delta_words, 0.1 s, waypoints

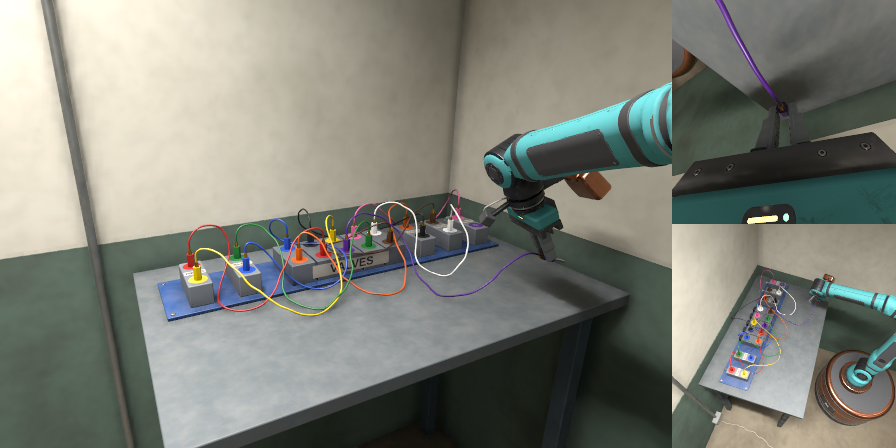R 441 358 862, 47 88 9, -19 -1 98, 14. Base. Camera 452, 0 32 95, 100 0 0

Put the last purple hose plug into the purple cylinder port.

R left 7 up 31 away 48 tipnear 1 cw 11 tipleft 12 close 14 B500500501
